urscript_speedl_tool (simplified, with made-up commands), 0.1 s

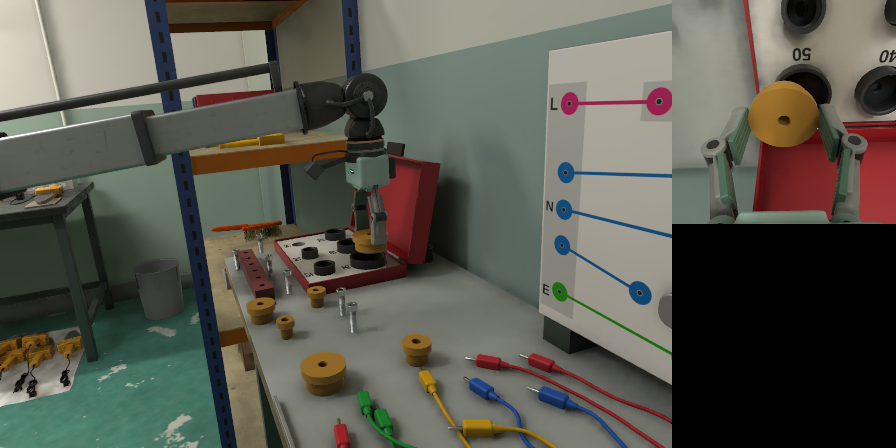R 42 226 766, 0 100 0, -33 0 95, 61. Camera 310, -2 26 97, 100 8 0

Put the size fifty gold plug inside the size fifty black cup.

speedl(in_tool([0.001, 0.011, 0.020, 0.00, 0.00, 0.00]), a=5)
rq_move(118)
